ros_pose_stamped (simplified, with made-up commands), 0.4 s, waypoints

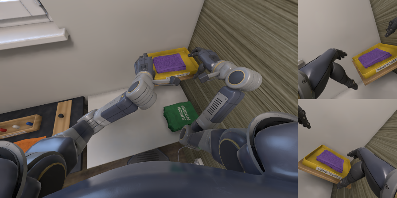R 478 -265 1293, 49 12 -86, 86 8 50, 96, tips 15 -13 123, 21 101 126, 4 106 125, -13 107 122, -28 104 102. L 464 -58 1292, 50 -22 -84, -86 -6 -50, 96, tips 15 12 123, 21 -106 124, 4 -106 126, -13 -107 122, -29 -105 102. Base. Head -6 60. Camera 100 -8 1665, 49 -5 -87, -11 -99 0
right_pose: {position: {x: 0.4775, y: -0.2648, z: 1.2931}, orientation: {x: 0.643, y: 0.719, z: 0.214, w: 0.150}}
right_gripper: {position: 0.0960}
right_thumb: {thumb_x: 0.0147, thumb_y: -0.0127, thumb_z: 0.1228}
right_index: {index_x: 0.0208, index_y: 0.1013, index_z: 0.1256}
right_middle: {middle_x: 0.0037, middle_y: 0.1064, middle_z: 0.1254}
right_ring: {ring_x: -0.0125, ring_y: 0.1066, ring_z: 0.1220}
right_little: {little_x: -0.0279, little_y: 0.1040, little_z: 0.1024}
left_pose: {position: {x: 0.4644, y: -0.0579, z: 1.2924}, orientation: {x: -0.677, y: 0.679, z: -0.264, w: 0.104}}
left_gripper: {position: 0.0960}
left_thumb: {thumb_x: 0.0150, thumb_y: 0.0121, thumb_z: 0.1230}
left_index: {index_x: 0.0212, index_y: -0.1057, index_z: 0.1241}
left_middle: {middle_x: 0.0041, middle_y: -0.1062, middle_z: 0.1256}
left_ring: {ring_x: -0.0128, ring_y: -0.1069, ring_z: 0.1216}
left_little: {little_x: -0.0285, little_y: -0.1048, little_z: 0.1020}
base: {forward: 0.0000, left: 0.0000, turn_left: 0.000}
head: {pan: -0.106, tilt: 1.048}

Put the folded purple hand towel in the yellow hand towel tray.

right_pose: {position: {x: 0.4682, y: -0.2614, z: 1.2936}, orientation: {x: 0.643, y: 0.720, z: 0.214, w: 0.149}}
right_gripper: {position: 0.0957}
right_thumb: {thumb_x: 0.0147, thumb_y: -0.0127, thumb_z: 0.1229}
right_index: {index_x: 0.0208, index_y: 0.1054, index_z: 0.1246}
right_middle: {middle_x: 0.0038, middle_y: 0.1063, middle_z: 0.1255}
right_ring: {ring_x: -0.0125, ring_y: 0.1065, ring_z: 0.1220}
right_little: {little_x: -0.0276, little_y: 0.1034, little_z: 0.1025}
left_pose: {position: {x: 0.4564, y: -0.0503, z: 1.2931}, orientation: {x: -0.675, y: 0.682, z: -0.263, w: 0.106}}
left_thumb: {thumb_x: 0.0151, thumb_y: 0.0114, thumb_z: 0.1228}
left_index: {index_x: 0.0211, index_y: -0.1055, index_z: 0.1240}
left_middle: {middle_x: 0.0042, middle_y: -0.1064, middle_z: 0.1257}
left_ring: {ring_x: -0.0129, ring_y: -0.1068, ring_z: 0.1213}
left_little: {little_x: -0.0283, little_y: -0.1042, little_z: 0.1023}
base: {forward: -0.0002, left: 0.0000, turn_left: 0.000}
